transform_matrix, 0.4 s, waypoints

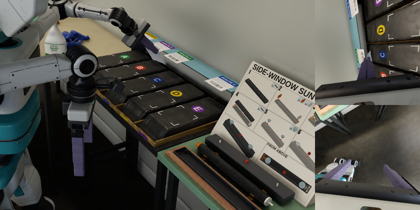R 366 -352 1151, 0 0 -100, 0 -100 0, 128. L 549 507 1096, 62 39 -68, -55 -40 -73, 0. Base. Camera 509 -1173 1780, 4 87 -50, 100 0 7
right matrix: 1.000 0.000 -0.001 0.366 0.000 -1.000 0.002 -0.352 -0.001 -0.002 -1.000 1.151; gripper: 0.128
left matrix: 0.560 -0.547 0.622 0.549 -0.827 -0.404 0.390 0.507 0.039 -0.733 -0.679 1.096; gripper: 0.000
base: 0.000 0.000 0.000

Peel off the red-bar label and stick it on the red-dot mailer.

right matrix: 1.000 0.000 0.000 0.366 0.000 -1.000 0.001 -0.352 0.000 -0.001 -1.000 1.151
left matrix: 0.562 -0.624 0.543 0.475 -0.827 -0.446 0.342 0.567 0.029 -0.641 -0.767 1.058
